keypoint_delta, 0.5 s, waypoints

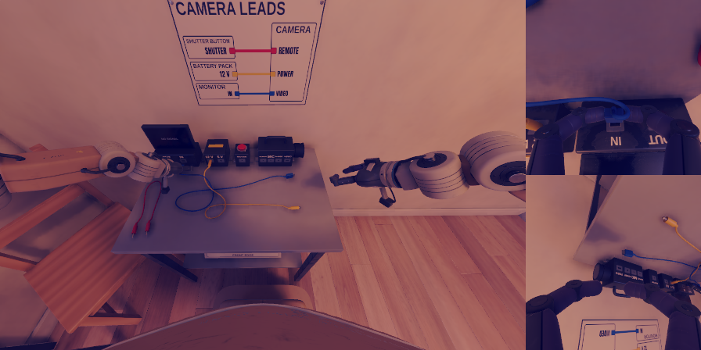R 232 410 346, -36 71 61, -86 0 -51, 24, tips 0 -21 130, 0 20 130. L -330 535 478, -1 76 65, -100 0 -2, 15, tips 0 17 130, 0 -15 131. Base. Head 0 50. Camera 564, 0 77 64, 100 0 0

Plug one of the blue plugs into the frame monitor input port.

R500500500496500498504500502i500500500 L500498516513499501485499500t500481488i500528480 B500500500
